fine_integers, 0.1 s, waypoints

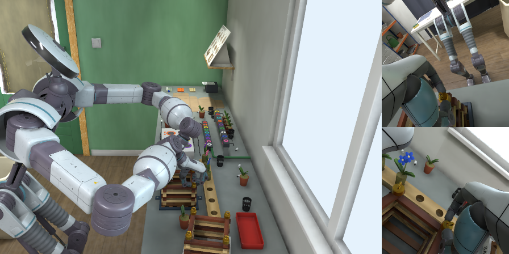R 697 -70 117, 0 0 -100, 99 12 0, 8, tips 21 38 133, 27 76 135, 9 56 78. L 567 59 117, 0 0 -100, 93 37 0, 7, tips 26 -38 133, 26 -76 135, 9 -56 79. Base. Camera 602 -1278 976, 5 91 -42, 100 -4 3
69722,-6954,11738,20773,23532,9,753,2129,3792,13274,2689,7561,13549,876,5608,7839,56654,5890,11732,17599,26010,15,710,2605,-3832,13277,2635,-7608,13550,900,-5555,7856,0,0,0

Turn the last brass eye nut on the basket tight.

69719,-6926,11727,20691,23589,30,1003,2111,3588,13281,2684,7658,13546,892,5544,7896,56778,6041,11708,9503,29907,40,896,2668,-3623,13291,2631,-7757,13542,902,-5506,7853,-1,10,-1
